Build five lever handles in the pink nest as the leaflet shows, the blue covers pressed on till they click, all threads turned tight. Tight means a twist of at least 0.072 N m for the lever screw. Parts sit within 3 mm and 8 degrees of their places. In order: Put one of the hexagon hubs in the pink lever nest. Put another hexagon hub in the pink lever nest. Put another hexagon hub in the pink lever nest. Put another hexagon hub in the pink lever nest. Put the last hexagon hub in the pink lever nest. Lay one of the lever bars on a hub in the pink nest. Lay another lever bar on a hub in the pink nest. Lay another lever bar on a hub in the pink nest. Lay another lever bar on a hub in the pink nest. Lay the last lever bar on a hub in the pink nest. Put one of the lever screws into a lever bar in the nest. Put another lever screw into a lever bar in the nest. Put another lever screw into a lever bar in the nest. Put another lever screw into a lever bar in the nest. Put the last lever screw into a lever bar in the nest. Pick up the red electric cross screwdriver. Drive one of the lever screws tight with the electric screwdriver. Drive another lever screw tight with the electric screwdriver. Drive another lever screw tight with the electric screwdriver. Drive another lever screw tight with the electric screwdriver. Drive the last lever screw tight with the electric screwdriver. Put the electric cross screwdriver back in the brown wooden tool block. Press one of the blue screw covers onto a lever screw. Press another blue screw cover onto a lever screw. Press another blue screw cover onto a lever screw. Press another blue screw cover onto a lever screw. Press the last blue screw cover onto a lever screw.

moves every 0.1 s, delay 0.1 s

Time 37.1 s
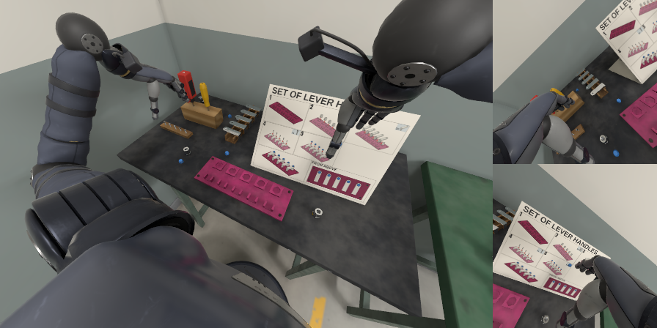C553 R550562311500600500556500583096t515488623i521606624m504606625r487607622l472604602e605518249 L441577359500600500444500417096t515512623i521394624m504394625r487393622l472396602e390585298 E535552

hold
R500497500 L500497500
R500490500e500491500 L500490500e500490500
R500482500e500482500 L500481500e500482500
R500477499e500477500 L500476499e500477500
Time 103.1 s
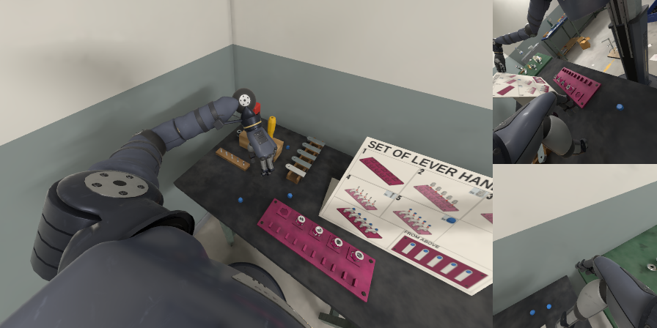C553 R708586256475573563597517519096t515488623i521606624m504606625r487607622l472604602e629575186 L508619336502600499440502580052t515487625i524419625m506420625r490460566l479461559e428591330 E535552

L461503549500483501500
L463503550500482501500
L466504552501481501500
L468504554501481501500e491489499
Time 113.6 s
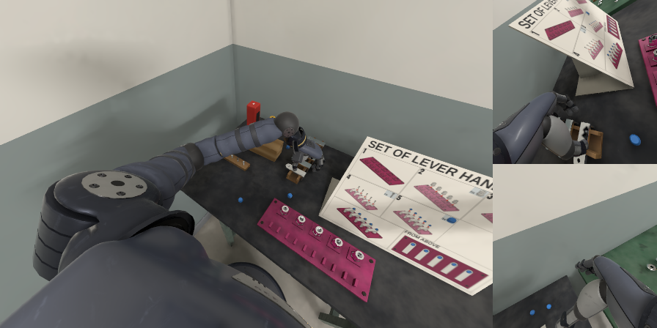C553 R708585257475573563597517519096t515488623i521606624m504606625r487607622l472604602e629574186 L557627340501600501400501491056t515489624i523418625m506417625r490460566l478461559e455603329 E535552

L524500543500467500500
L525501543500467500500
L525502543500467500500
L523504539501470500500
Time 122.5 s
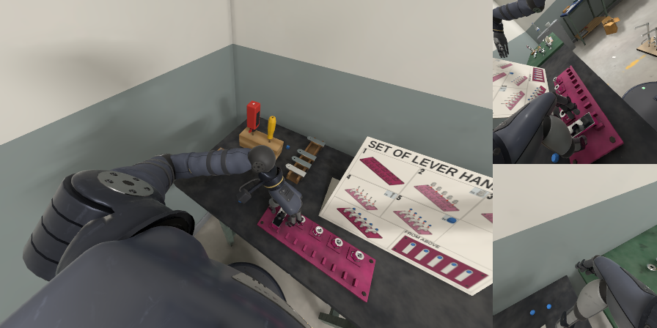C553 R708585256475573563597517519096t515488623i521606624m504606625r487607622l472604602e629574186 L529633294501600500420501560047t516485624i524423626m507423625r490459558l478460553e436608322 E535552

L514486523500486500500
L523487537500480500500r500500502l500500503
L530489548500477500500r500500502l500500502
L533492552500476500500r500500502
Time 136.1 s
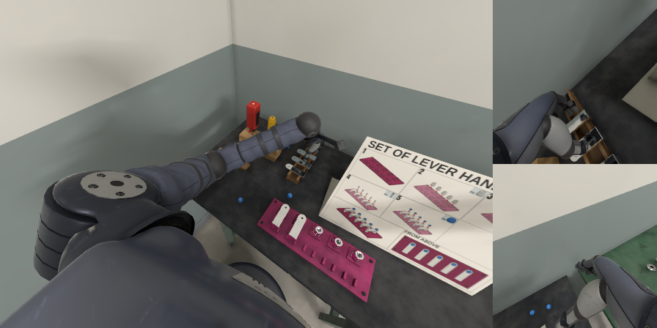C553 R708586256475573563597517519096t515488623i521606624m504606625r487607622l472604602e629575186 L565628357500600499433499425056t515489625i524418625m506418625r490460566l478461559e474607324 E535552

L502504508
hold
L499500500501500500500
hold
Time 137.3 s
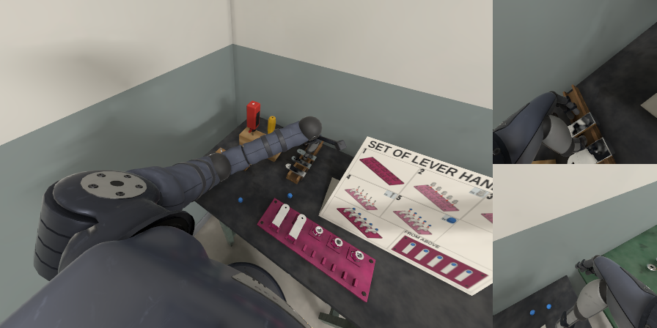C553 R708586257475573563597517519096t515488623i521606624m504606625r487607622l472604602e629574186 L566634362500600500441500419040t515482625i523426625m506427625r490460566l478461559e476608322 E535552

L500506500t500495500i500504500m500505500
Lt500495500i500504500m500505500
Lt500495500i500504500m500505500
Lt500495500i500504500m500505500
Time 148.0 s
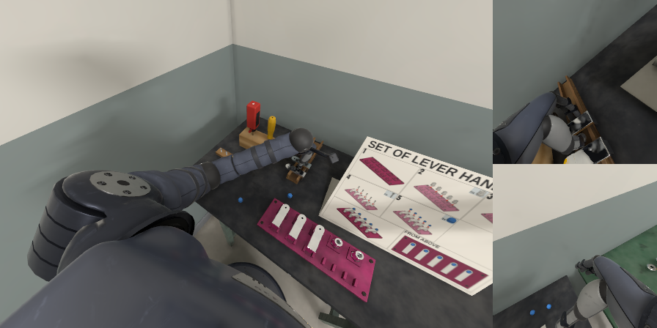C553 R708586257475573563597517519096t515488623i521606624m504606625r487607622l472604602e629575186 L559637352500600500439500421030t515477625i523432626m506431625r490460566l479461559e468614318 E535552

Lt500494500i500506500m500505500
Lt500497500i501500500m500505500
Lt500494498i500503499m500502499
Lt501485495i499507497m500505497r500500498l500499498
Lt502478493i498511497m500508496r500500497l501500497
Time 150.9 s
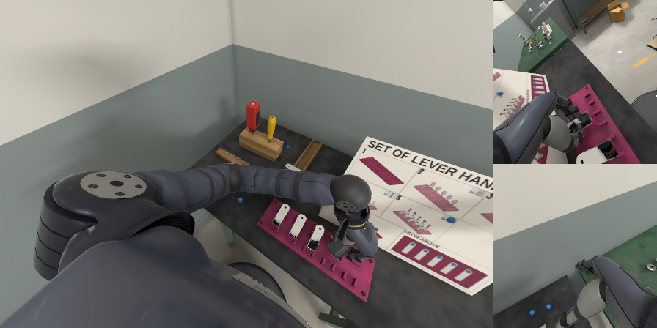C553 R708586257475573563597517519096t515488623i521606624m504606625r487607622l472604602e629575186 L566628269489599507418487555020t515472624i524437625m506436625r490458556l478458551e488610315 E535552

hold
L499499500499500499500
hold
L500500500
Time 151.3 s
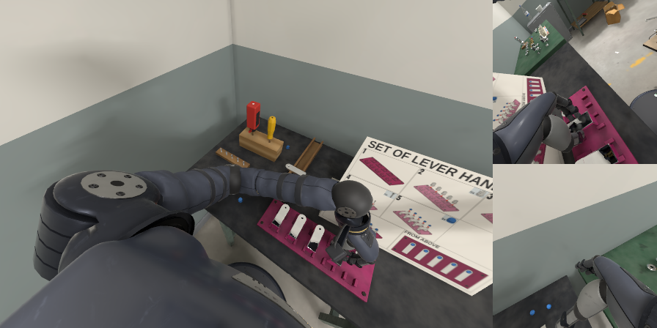C553 R708586256475573563597517519096t515488623i521606624m504606625r487607622l472604602e629575186 L566630268490599507419488557020t515472624i524437625m506436625r490458556l478458551e488611314 E535552

Lt503478493r500499500
L500501500
L500502500
L499503500
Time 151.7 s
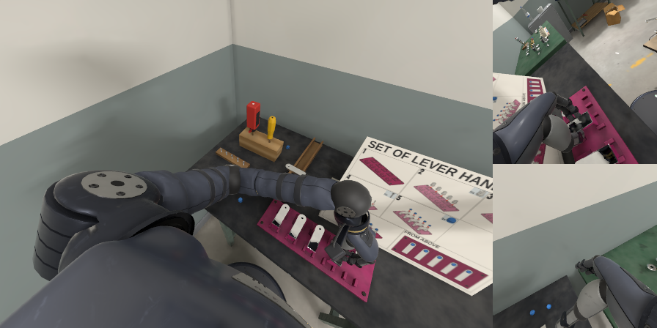C553 R708586256475573563597517519096t515488623i521606624m504606625r487607622l472604602e629575186 L566630268490599507419488557020t515472624i524436625m506436625r490457556l478458551e488611314 E535552

L499503500
L500502500
L501502499
L501502499499500499500
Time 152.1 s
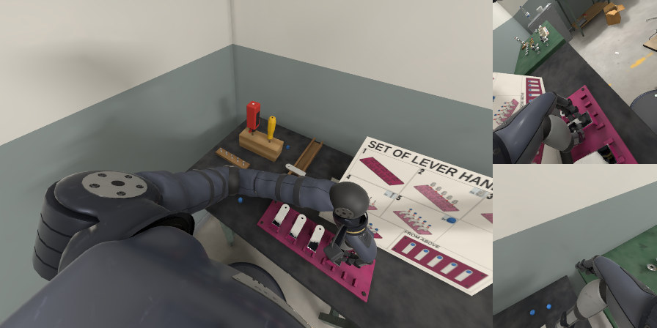C553 R708586257475573563597517519096t515488623i521606624m504606625r487607622l472604602e629575186 L566631268490599507419488557020t515472624i524436625m506436625r490457556l478458551e488611314 E535552

L500502500498500497500
L497501502496500494500
L495501504494500492500
L496501503495500494500
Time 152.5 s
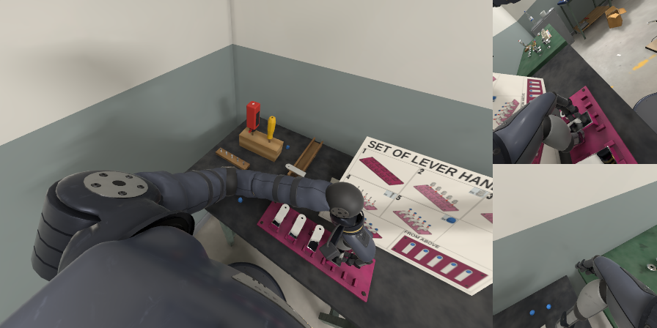C553 R708586257475573563597517519096t515488623i521606624m504606625r487607622l472604602e629575186 L566632268495600504418494557020t515472624i524436625m506436625r490457556l478458551e484613314 E535552

L498500501
hold
hold
hold
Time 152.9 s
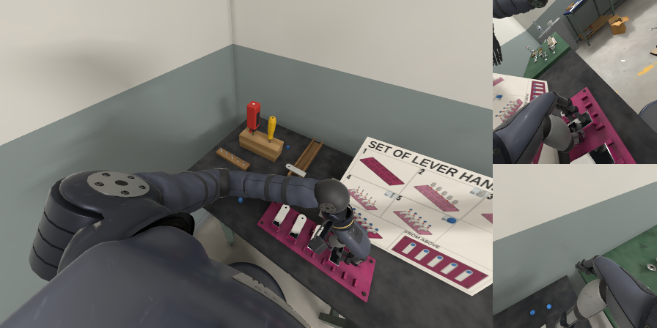C553 R708586256475573563597517519096t515488623i521606624m504606625r487607622l472604602e629575186 L565633268500600499418501558020t515472624i524436625m506436625r490457556l478458551e480615314 E535552

L499500500501500499500
L500502499502500499500
L500503499502500499500
L500504500
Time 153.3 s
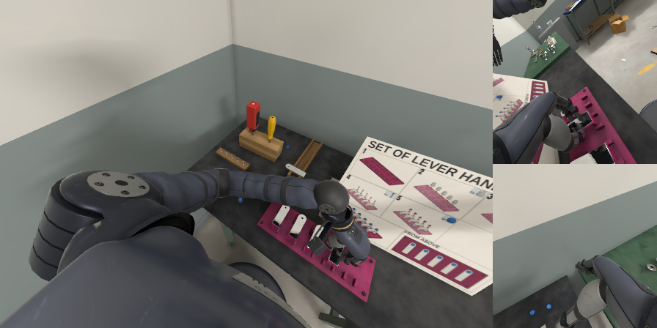C553 R708586256475573563597517519096t515488623i521606624m504606625r487607622l472604602e629575186 L565633268501600501418500558020t515472624i524436625m506436625r490457556l478458551e480615313 E535552

L500504500
L499503500
L499502500
hold
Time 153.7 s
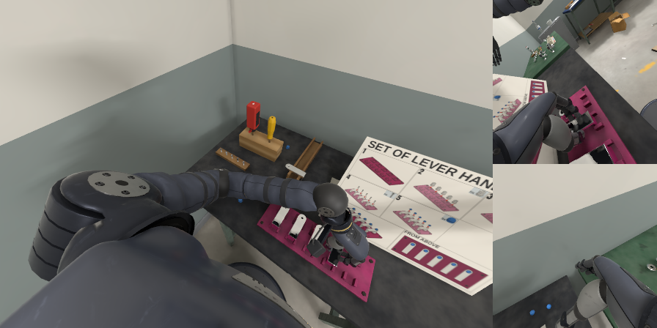C553 R708586257475573563597517519096t515488623i521606624m504606625r487607622l472604602e629575186 L565635268502600502418500558020t515472624i524436625m506436625r490457556l478458551e479616313 E535552

hold
hold
Lt502489497i499506498m500505498
L500498500t500499500i500501500m500501500
Lt500501500i500498500m500498500
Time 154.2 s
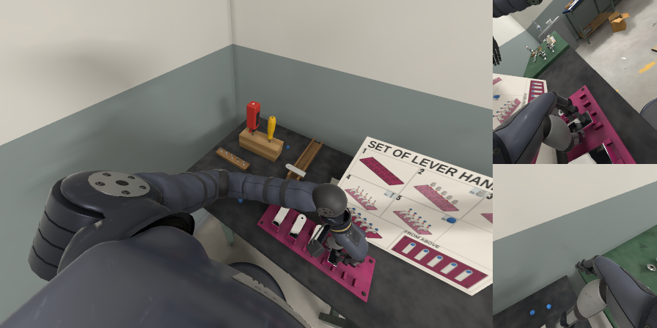C553 R708586256475573563597517519096t515488623i521606624m504606625r487607622l472604602e629575186 L565635268501600502418500558021t516472624i524436625m506436625r490457556l478458551e479616313 E535552

L500498500t500502500i500497500m500497500
L500498500t500503500i500496500m500496500
L500497500t500507500i500492500m500492500r500501502l500501501
L499493500t500514500i500485500m500485500r500500504l501503503
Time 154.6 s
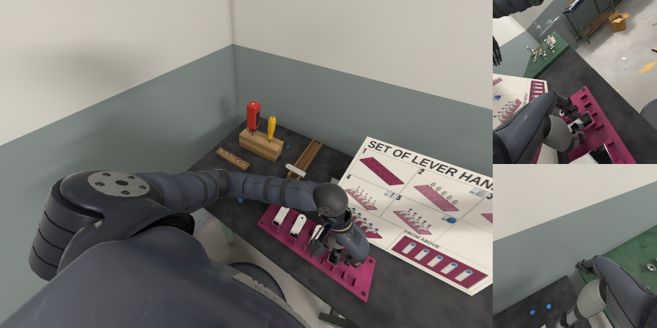C553 R708586256475573563597517519096t515488623i521606624m504606625r487607622l472604602e629575186 L566634268502600502418500558028t515476625i524432625m506432625r490457556l478458551e479615313 E535552

L499489501500499500500r500501504l500501504
L497487508500493500500r500503504l500501503
L493486518500485500500r500503504l500501506
L486487535500478501500m500499500r500501505
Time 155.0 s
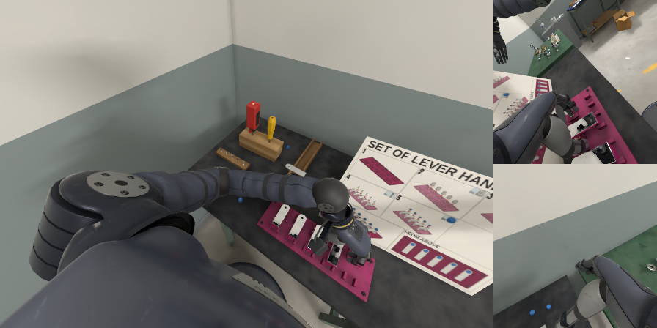C553 R708586257475573563597517519096t515488623i521606624m504606625r487607622l472604602e629575186 L564630270501600502414500551055t515488625i524419625m506418625r490459561l478460555e479614314 E535552

L481487549500473501500l501500504
L480490556499472500500r500500502
L481493558499471500500r500500501
L485496558500469501500
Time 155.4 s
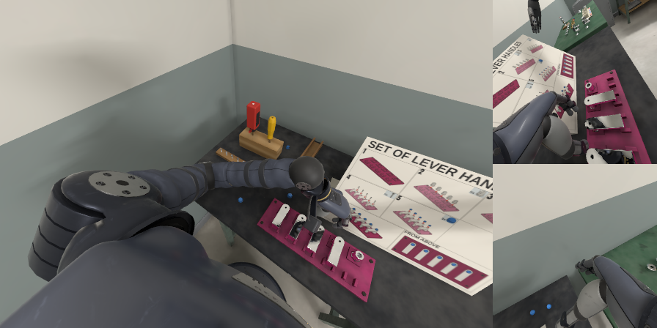C553 R708586256475573563597517519096t515488623i521606624m504606625r487607622l472604602e629575186 L557625291501600500401501514056t515489625i524418625m506418625r490460565l479461560e468614319 E535552

L489498557500468501500
L492501555500467501500
L495503552501467500500
L497505550501467500500
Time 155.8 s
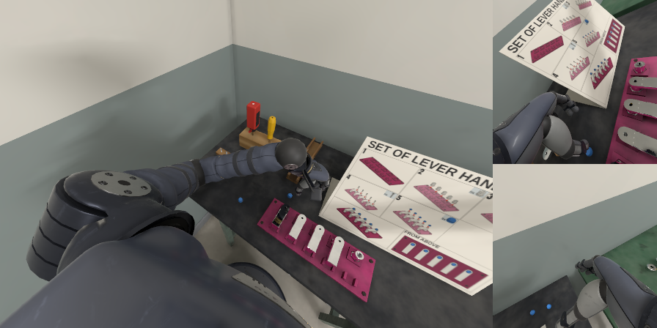C553 R708586257475573563597517519096t515488623i521606624m504606625r487607622l472604602e629575186 L552624315500600500406500467056t515489625i524418625m506418625r490460566l479461560e459613321 E535552

L499507548500467500500
L500509544500470500500
L500511538501475501500
L500510528501483501500
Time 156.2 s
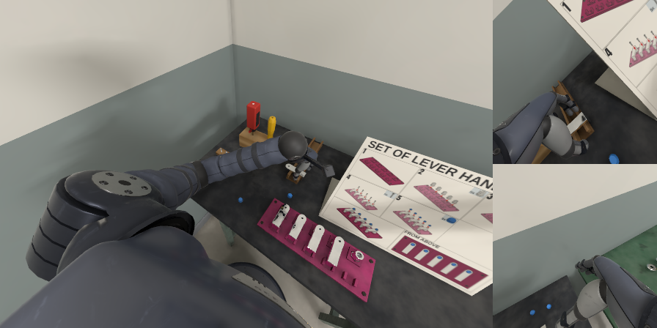C553 R708586256475573563597517519096t515488623i521606624m504606625r487607622l472604602e629575186 L551627335500600499431500428056t515489625i524418625m506418625r490460566l479461560e460614320 E535552

L501508517501491500500
L501504508
L500501502500499500500
hold
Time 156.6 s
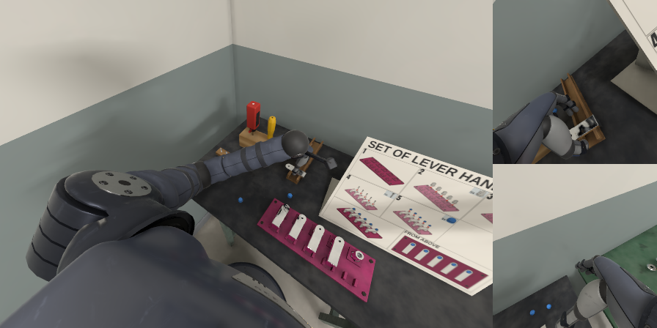C553 R708586256475573563597517519096t515488623i521606624m504606625r487607622l472604602e629575186 L551630342500600500440500420056t515489625i524418625m506418625r490460566l479461560e462614319 E535552

hold
L500502499t500496500i500504500m500504500
L500505499t500495500i500505500m500505500
L500508500i500505500m500505500
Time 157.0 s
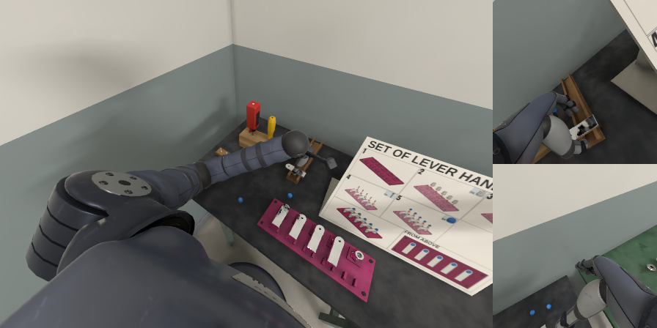C553 R708586256475573563597517519096t515488623i521606624m504606625r487607622l472604602e629575186 L551630342500600500440500420052t515488625i524420625m506420625r490460566l479461560e462614319 E535552

L500511500t500496500i500505500m500505500
L499512500t500496500i500505500m500505500
L499511499t500496500i500505500m500505500
L500508500t499496500i500505500m500505500
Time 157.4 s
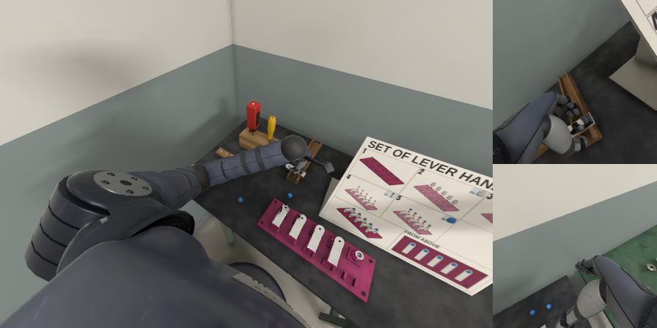C553 R708586256475573563597517519096t515488623i521606624m504606625r487607622l472604602e629575186 L551635342500600500440500420041t516482625i524427625m506426625r490460566l479461560e461615318 E535552

L500505500t499495500i500505500m500505500
L500502500t500495500i500505500m500505500
L500501500t500495500i500505500m500505500
Lt500495500i500505500m500505500
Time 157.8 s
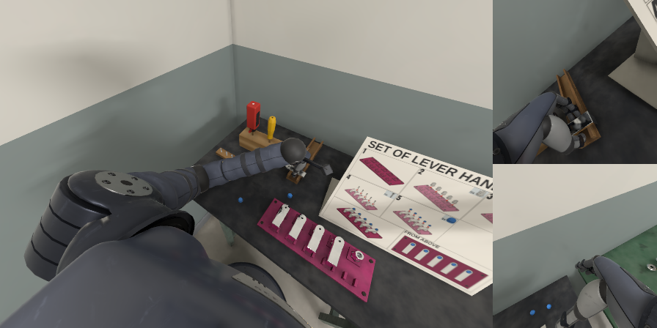C553 R708586257475573563597517519096t515488623i521606624m504606625r487607622l472604602e629575186 L551637342500600500440500420029t515477625i524433625m506432625r490460566l479461560e460616317 E535552

Lt500495500i500505500m500505500
Lt500495500i500505500m500505500
Lt500495499i500502499m500502499
Lt501487496i499505498m500505497r500500498l500500498
Lt502479493i498509497m499508496r500500497
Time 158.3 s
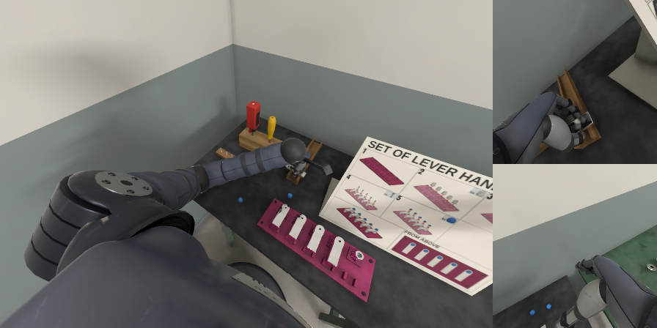C553 R708586256475573563597517519096t515488623i521606624m504606625r487607622l472604602e629575186 L551637342500600500440500420022t515474625i524436626m506436626r490460566l479461560e460616317 E535552

Lt502481494l501500497
Lt501486496i499507498m500507498r500500497
L500499500r500500497l501499498
L500494500l500500498
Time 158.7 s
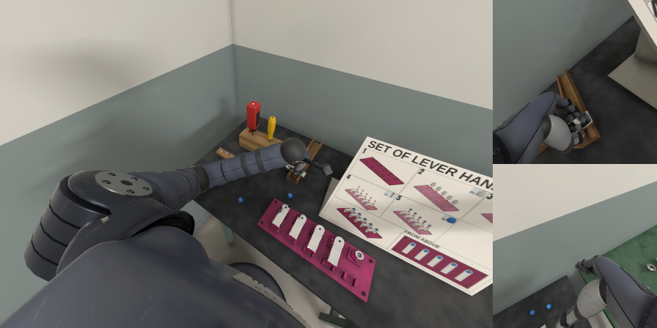C553 R708586256475573563597517519096t515488623i521606624m504606625r487607622l472604602e629575186 L551637342500600500440500420021t515472624i523436625m506436625r490460562l479461556e460616317 E535552

L500488499r500500497l500500498
L499483494500504500500
L499481486500510500500m499507497r500499497l500499498
L500482470500516501500t501484495i499508497m499508496l500499498
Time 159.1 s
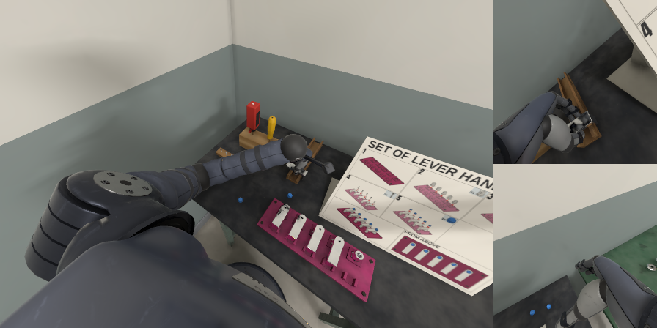C553 R708586256475573563597517519096t515488623i521606624m504606625r487607622l472604602e629575186 L551632340500600500437500423021t515472624i524436625m507436625r491460559l479460554e461615318 E535552

L502483454499521501500t501482495i499509497m499509496l500499498
L505483445498525502500t502480494i499510497m499510496r499499499l500499498
L509483442498526502500r499499499
L513484442498527502500l500499499
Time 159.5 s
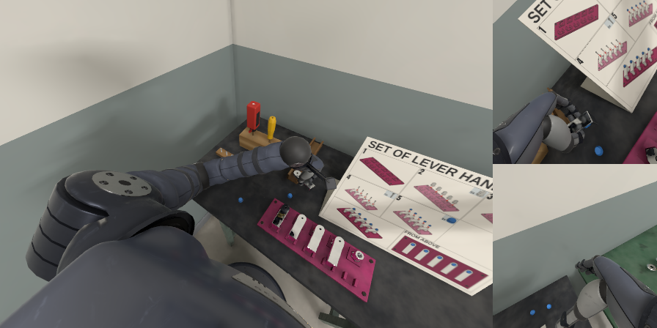C553 R708586256475573563597517519096t515488623i521606624m504606625r487607622l472604602e629575186 L553625320498600499415498447020t515472624i524436625m506436625r490459557l478459552e462614319 E535552

L517486442498529503500r500499499
L521488443499531503500
L525490445499532503500e539484504
L527494446499532503500e539479506
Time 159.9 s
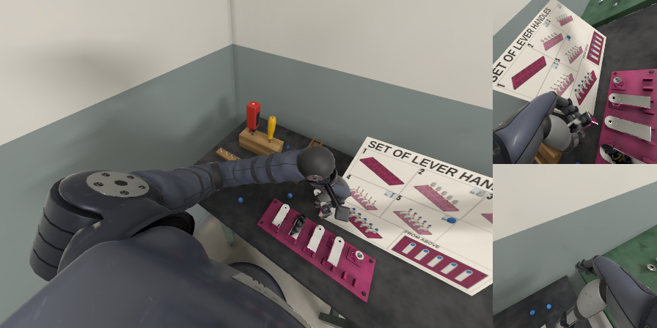C553 R708586257475573563597517519096t515488623i521606624m504606625r487607622l472604602e629574186 L560619295493600500401493488020t515472624i524436625m506436625r490458556l478458551e474613318 E535552

L527500448499532503500e539484497
L526508448500532502500
L525514448500531502500
L520519454500525501500
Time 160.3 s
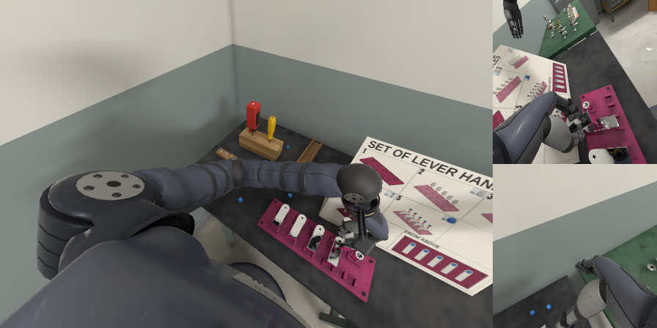C553 R708586256475573563597517519096t515488623i521606624m504606625r487607622l472604602e629574186 L572621273489599505407488535020t515472624i524436625m506436625r490458556l478458551e491606317 E535552

L516521464499519500500e519498487
L510518476499512500500e511495496
L505512488500506499500e505495500
L501506495500502499500e501498501
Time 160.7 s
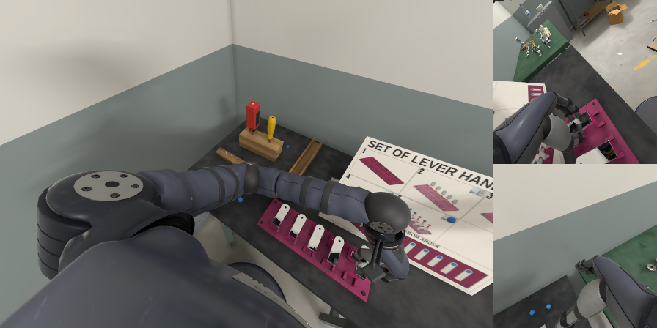C553 R708586257475573563597517519096t515488623i521606624m504606625r487607622l472604602e629575186 L578629260489599507419487557020t515472624i524436625m506436625r490458556l478458551e501604311 E535552

L500502499
hold
hold
L500501500499500500500e499498503
L500502500e499496505
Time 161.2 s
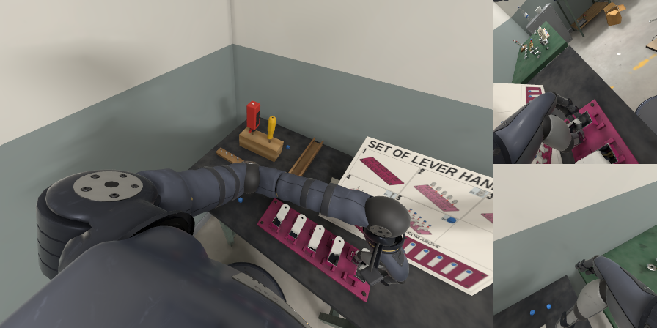C553 R708586257475573563597517519096t515488623i521606624m504606625r487607622l472604602e629574186 L578630259490599507419488558020t515472624i524436625m506436625r490458556l478458551e501604312 E535552

L500502501499501500500e499494506
L500503500e499494506
hold
L500502499500500499500
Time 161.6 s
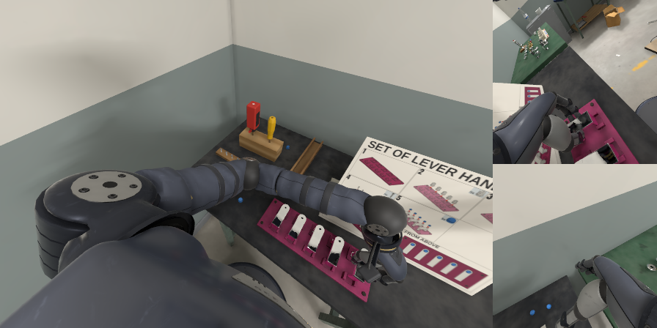C553 R708586256475573563597517519096t515488623i521606624m504606625r487607622l472604602e629575186 L578631259490599506420488559020t515472624i524436625m506436625r490458556l478458551e501602314 E535552

L500502499499500498500
L499502500498500497500
L497501502496500494500
L495501504494500492500
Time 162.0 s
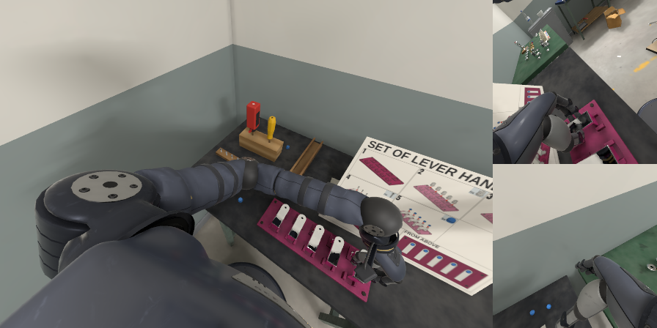C553 R708586257475573563597517519096t515488623i521606624m504606625r487607622l472604602e629575186 L578632259493600505420491559020t515472624i524436625m506436625r490458556l478458551e500603314 E535552

L496501503496500494500
hold
hold
hold
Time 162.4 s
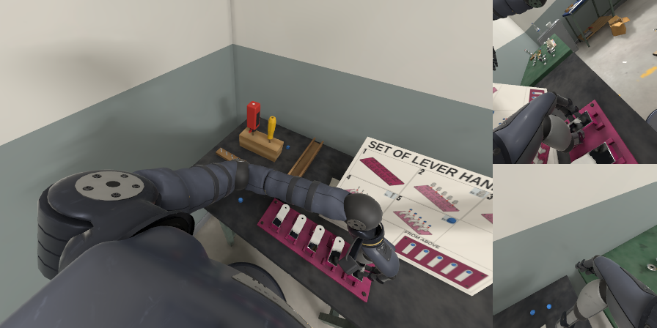C553 R708586256475573563597517519096t515488623i521606624m504606625r487607622l472604602e629575185 L578633259501600500419501559020t515472624i524436625m506437625r490458556l478458551e494606315 E535552

hold
L500500500
L500501500
L500503500t500480494i498510497m500509496r500499500
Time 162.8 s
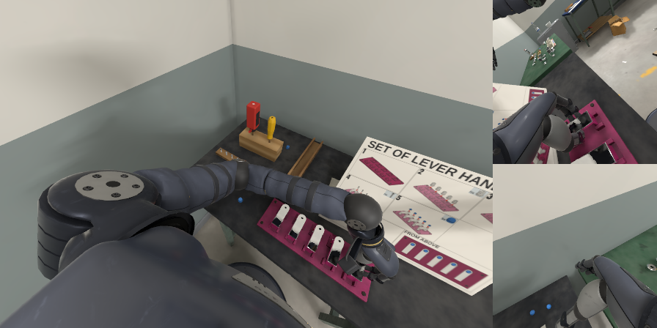C553 R708586257475573563597517519096t515488623i521606624m504606625r487607622l472604602e629575186 L578633259501600500419501559020t515472624i524436625m506437625r490458556l478458551e494606315 E535552

L500504500
L500504500
L499503500
hold
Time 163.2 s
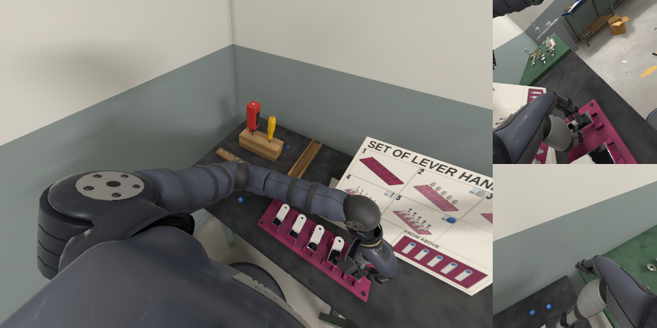C553 R708586257475573563597517519096t515488623i521606624m504606625r487607622l472604602e629575186 L578635259501600500420501559020t515472624i523436625m506437625r490457556l478458551e493607315 E535552

hold
L500497500
L500493500
L500490500
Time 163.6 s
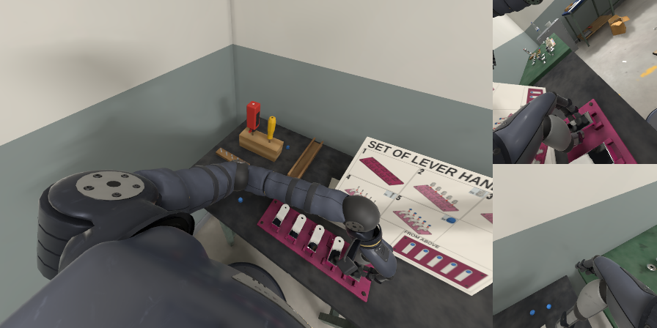C553 R708586257475573563597517519096t515488623i521606624m504606625r487607622l472604602e629575186 L578635259500600500419500559020t514472624i523436625m506437625r490457556l478458551e493607315 E535552

L500490501
L500493501
hold
hold
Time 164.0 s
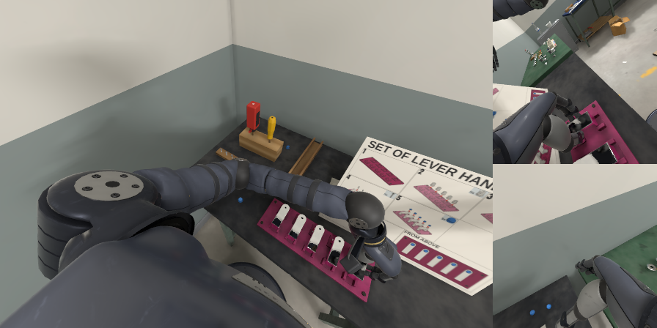C553 R708586256475573563597517519096t515488623i521606624m504606625r487607622l472604602e629575186 L578631260501600500419501559020t514472624i523437625m506436625r490457556l478458551e494605316 E535552

hold
L500499499501500503500
L501498498503499506500
L502498498504498507500
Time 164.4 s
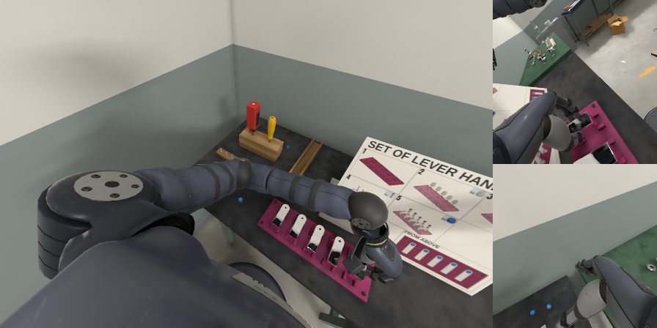C553 R708586256475573563597517519096t515488623i521606624m504606625r487607622l472604602e629575186 L578631259498600501419498559020t514472624i523437625m506436625r490457556l478458551e495605315 E535552

L502499498503498507500t503480494
L500500498502499504500
L500501499
L500502500
